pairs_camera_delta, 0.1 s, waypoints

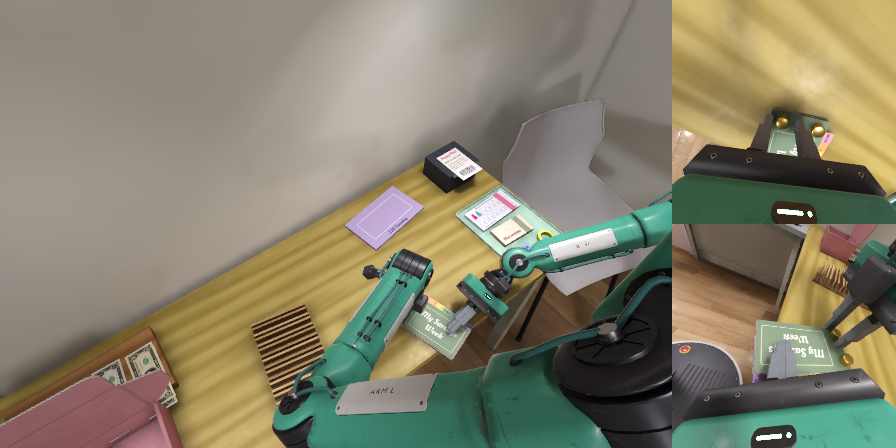R 277 242 995, -67 73 12, -73 -68 3, 0. L 167 218 1021, 7 60 80, 57 -68 46, 33. Base. Camera 983, -6 -60 -80

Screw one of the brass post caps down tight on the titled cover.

R: position x=+1 y=+1 z=+3 rotation rx=+0.3 ry=+0.2 rz=-0.1 | L: position x=+0 y=+1 z=+1 rotation rx=-1.7 ry=-16.2 rz=-21.3 | base forward=+0 left=+0 turn_left=+0.0
